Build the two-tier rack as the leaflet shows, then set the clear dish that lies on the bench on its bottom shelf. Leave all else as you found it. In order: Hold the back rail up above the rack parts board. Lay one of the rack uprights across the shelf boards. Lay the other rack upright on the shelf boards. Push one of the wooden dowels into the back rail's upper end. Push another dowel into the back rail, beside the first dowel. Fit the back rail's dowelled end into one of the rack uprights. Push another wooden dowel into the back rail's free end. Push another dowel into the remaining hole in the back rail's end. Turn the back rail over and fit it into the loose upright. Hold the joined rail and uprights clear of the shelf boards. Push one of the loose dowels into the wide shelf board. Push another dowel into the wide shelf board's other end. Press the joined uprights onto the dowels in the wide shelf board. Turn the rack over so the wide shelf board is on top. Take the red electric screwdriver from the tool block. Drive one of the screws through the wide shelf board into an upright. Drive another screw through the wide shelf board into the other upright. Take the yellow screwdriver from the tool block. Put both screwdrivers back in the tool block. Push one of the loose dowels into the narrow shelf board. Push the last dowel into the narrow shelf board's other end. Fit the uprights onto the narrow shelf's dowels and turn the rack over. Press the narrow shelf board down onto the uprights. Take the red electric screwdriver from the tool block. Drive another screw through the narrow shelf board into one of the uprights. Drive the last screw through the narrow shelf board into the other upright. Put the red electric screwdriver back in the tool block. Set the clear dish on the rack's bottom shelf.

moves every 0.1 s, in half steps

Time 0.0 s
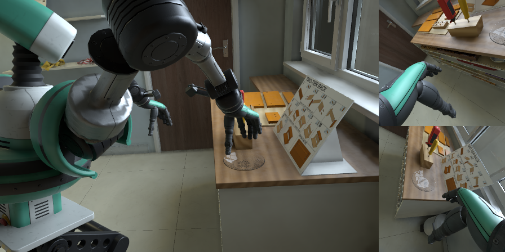C520 R530578434500600500558500582096t515488623i521606624m504606625r487607622l472604602e490491343 L465591514501600500442500419096t515512623i521394624m504394625r487393622l472396602e384596484

hold
hold
B501503498
B502507495
B504511492
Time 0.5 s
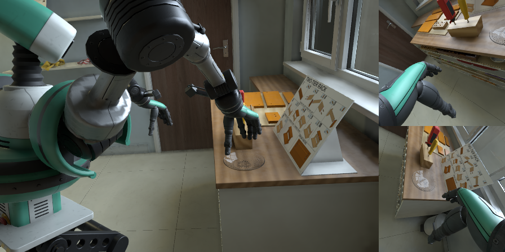C520 R529578434500600500559500581096t515488623i521606624m504606625r487607622l472604602e489491343 L465591515501600500441500419096t515512623i521394624m504394625r487393622l472396602e384596485

R497498503 L497500503 B505514491
B506517489
B506521486
B508524483
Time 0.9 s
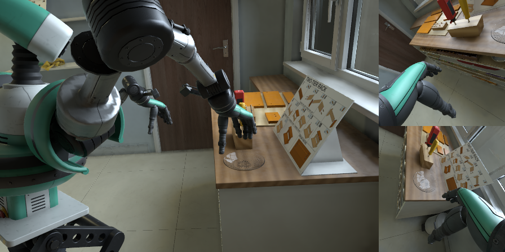C520 R525578436499600500561501579096t515488623i521606624m504606625r487607622l472604602e483491346 L465591519501600500438500421096t515512623i521394624m504394625r487393622l472396602e383596492

B509527481
B511530479
B512534477
B513537475
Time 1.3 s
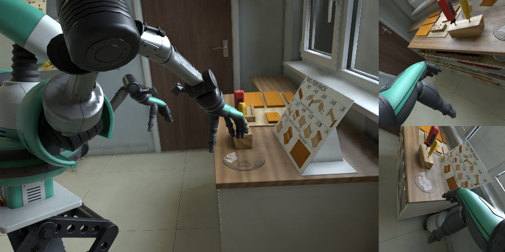C520 R519578439499600500566500575096t515488623i521606624m504606625r487607622l472604602e472491352 L464591526501600500433500426096t515512623i521394624m504394625r487393622l472396602e381596503

B513540473
B515542471
B516545469
B517548467
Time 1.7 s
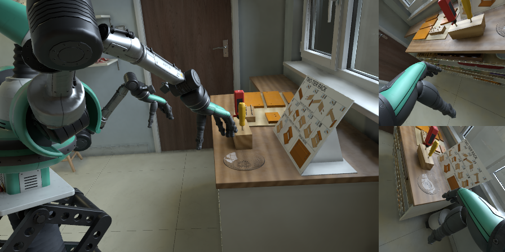C520 R511578444499600500573500569096t515488623i521606624m504606625r487607622l472604602e457491361 L464591536501600500427500432096t515512623i521394624m504394625r487393622l472396602e379596520

B518551465
B519553463
B520555461
B521557460
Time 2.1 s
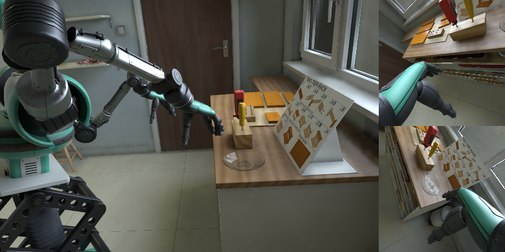C520 R502578451500600500580500560096t515488623i521606624m504606625r487607622l472604602e439491374 L465591548501600500420500440096t515512623i521394624m504394625r487393622l472396602e379596541

B522559459
B522561458
B523564456
B524565455
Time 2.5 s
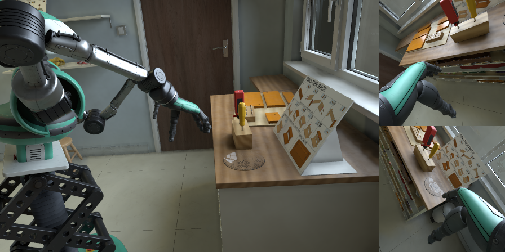C520 R492578461500600500587500549096t515488623i521606624m504606625r487607622l472604602e420491392 L468591561501600500413500451096t515512623i521394624m504394625r487393622l472396602e381596565

B525566454
B525568453
B525570452
B526570451
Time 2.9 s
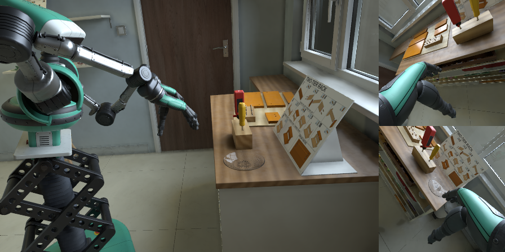C520 R483578473500600500593500537096t515488623i521606624m504606625r487607622l472604602e402491415 L473591576500600500407500464096t515512623i521394624m504394625r487393622l472396602e388596591

B527571451
B527572450
B527572450
B527572449
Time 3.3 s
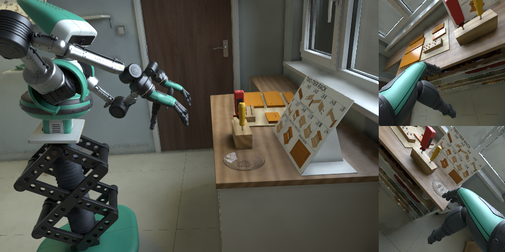C520 R476578487500600500597500523096t515488623i521606624m504606625r487607622l472604602e387491441 L481591590500600499402500478096t515512623i521394624m504394625r487393622l472396602e399596617

B527573449
B527574449
B527574449
B527573449
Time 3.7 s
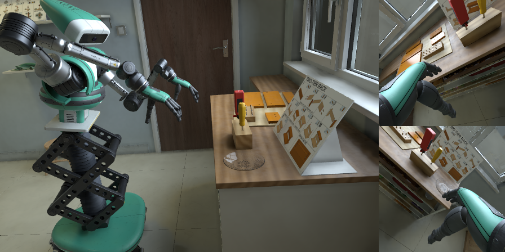C520 R470577502500600500600500507096t515488623i521606624m504606625r487607622l472604602e375491470 L490591603500600499400500493096t515512623i521394624m504394625r487393622l472396602e413596643

B527572450
B527572450
B527571450
B527571451
